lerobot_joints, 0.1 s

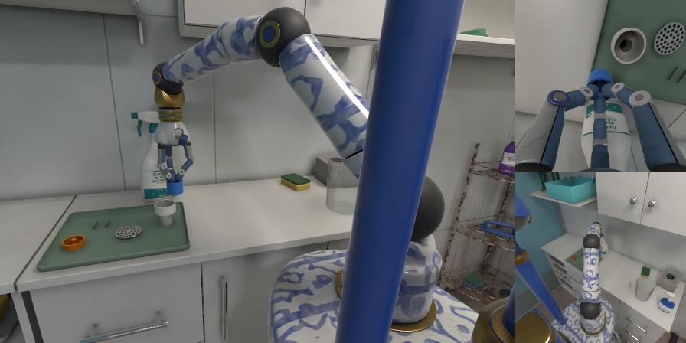R joints -33 37 4 72 -2 70 -38, 507 324 110, 0 1 -100, 26 97 1, 6, tips 0 -11 146, 10 5 147, -10 5 147. Torso joints 448. Base. Camera -247 339 368, 90 -30 -32, -31 -95 3
{"j1.pos": -33.4, "j2.pos": 37.3, "j3.pos": 3.8, "j4.pos": 72.0, "j5.pos": -1.9, "j6.pos": 70.4, "j7.pos": -38.1, "grip.pos": 4, "thumb_x.pos": 0.0, "thumb_y.pos": -10.7, "thumb_z.pos": 146.4, "index_x.pos": 10.0, "index_y.pos": 5.3, "index_z.pos": 146.8, "middle_x.pos": -9.8, "middle_y.pos": 5.2, "middle_z.pos": 146.9, "t1.pos": 448.4, "forward.pos": 0.0, "left.pos": 0.0, "turn_left.pos": 0.0}

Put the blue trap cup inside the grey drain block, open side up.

{"j1.pos": -28.4, "j2.pos": 31.9, "j3.pos": 3.6, "j4.pos": 78.2, "j5.pos": -1.5, "j6.pos": 69.9, "j7.pos": -43.1, "grip.pos": 0, "thumb_x.pos": 0.0, "thumb_y.pos": -6.7, "thumb_z.pos": 144.5, "index_x.pos": 4.3, "index_y.pos": 2.0, "index_z.pos": 143.8, "middle_x.pos": -4.3, "middle_y.pos": 1.9, "middle_z.pos": 143.8, "t1.pos": 448.4, "forward.pos": -0.1, "left.pos": -0.1, "turn_left.pos": 0.0}
